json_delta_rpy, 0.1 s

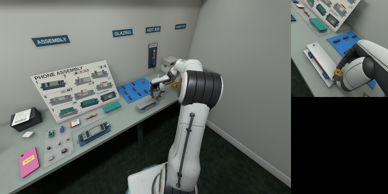R 593 -123 53, -16 16 -97, 69 72 0, 8, tips 21 47 176, 22 87 177, 9 64 90, -14 61 80, -31 59 73. Camera 23 131 581, 73 -22 -65, -29 -96 0

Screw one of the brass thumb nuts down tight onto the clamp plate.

{"arm": {"rotation": {"roll": 0.0, "pitch": 0.1, "yaw": -4.3}, "grip": 0.00}}
